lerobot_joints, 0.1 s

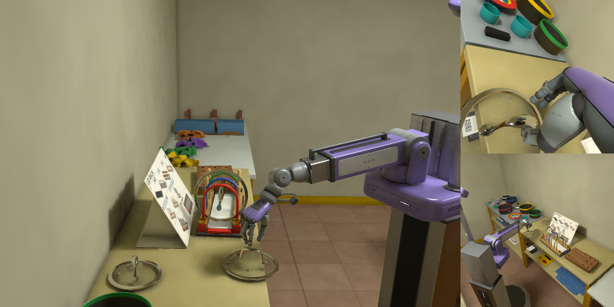R joints 9 82 57 20 -44 -32, 699 -47 946, 9 0 -100, 97 22 9, 36, tips 15 22 122, 24 73 123, 6 73 123, -9 31 78, -18 32 70. Torso joints 707. Base. Camera 1443 1068 1659, -48 -83 -29, -87 49 2
{"j1.pos": 9.2, "j2.pos": 82.4, "j3.pos": 57.1, "j4.pos": 19.6, "j5.pos": -44.0, "j6.pos": -31.7, "grip.pos": 39, "thumb_x.pos": 14.9, "thumb_y.pos": 21.6, "thumb_z.pos": 122.3, "index_x.pos": 23.7, "index_y.pos": 72.6, "index_z.pos": 123.4, "middle_x.pos": 6.3, "middle_y.pos": 72.7, "middle_z.pos": 122.6, "ring_x.pos": -8.8, "ring_y.pos": 31.2, "ring_z.pos": 78.4, "little_x.pos": -17.9, "little_y.pos": 32.3, "little_z.pos": 69.6, "t1.pos": 707.0, "forward.pos": 0.0, "left.pos": 0.0, "turn_left.pos": 0.0}

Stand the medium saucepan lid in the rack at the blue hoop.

{"j1.pos": 4.3, "j2.pos": 81.3, "j3.pos": 30.2, "j4.pos": -4.6, "j5.pos": -35.0, "j6.pos": 3.6, "grip.pos": 39, "thumb_x.pos": 15.0, "thumb_y.pos": 21.7, "thumb_z.pos": 122.3, "index_x.pos": 23.7, "index_y.pos": 72.5, "index_z.pos": 123.5, "middle_x.pos": 6.2, "middle_y.pos": 72.7, "middle_z.pos": 122.1, "ring_x.pos": -8.6, "ring_y.pos": 30.9, "ring_z.pos": 77.1, "little_x.pos": -17.8, "little_y.pos": 32.2, "little_z.pos": 70.5, "t1.pos": 707.0, "forward.pos": 0.0, "left.pos": 0.0, "turn_left.pos": 0.0}
